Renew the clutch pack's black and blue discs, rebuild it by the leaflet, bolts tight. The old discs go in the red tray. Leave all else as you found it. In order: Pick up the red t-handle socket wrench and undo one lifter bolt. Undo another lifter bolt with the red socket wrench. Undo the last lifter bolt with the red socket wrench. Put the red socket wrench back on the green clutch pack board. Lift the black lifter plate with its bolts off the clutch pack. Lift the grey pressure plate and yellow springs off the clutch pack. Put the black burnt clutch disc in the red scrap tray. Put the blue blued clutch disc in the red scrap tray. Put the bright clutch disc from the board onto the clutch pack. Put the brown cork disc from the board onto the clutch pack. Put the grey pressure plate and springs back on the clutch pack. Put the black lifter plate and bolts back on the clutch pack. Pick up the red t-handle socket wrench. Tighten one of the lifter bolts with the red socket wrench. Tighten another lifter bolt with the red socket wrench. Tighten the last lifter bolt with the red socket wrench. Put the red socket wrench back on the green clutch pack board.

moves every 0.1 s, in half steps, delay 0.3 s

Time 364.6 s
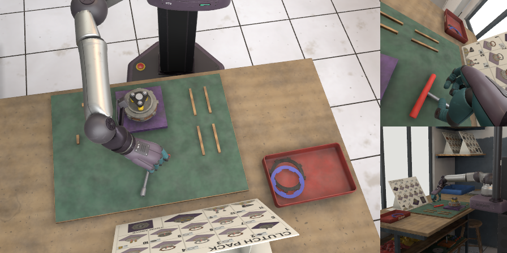C565 R482771350500600500599500483011t517528606i518566607m506543574r490540566l479539559e439709437

hold
hold
R500514500
R500530500
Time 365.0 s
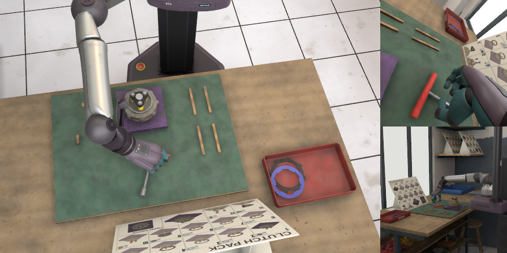C565 R482772350500600500599500483011t517528606i518566607m506543574r490540566l479539559e439710437

R500538500
R500536500
R502532501
R500526503
R500516503
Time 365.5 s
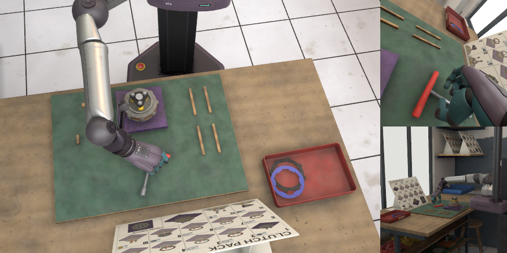C565 R482775349500600500599500483011t517528606i518566607m506543574r490540566l479539559e440711437

hold
R502502501
Rt500505500i500495500
hold
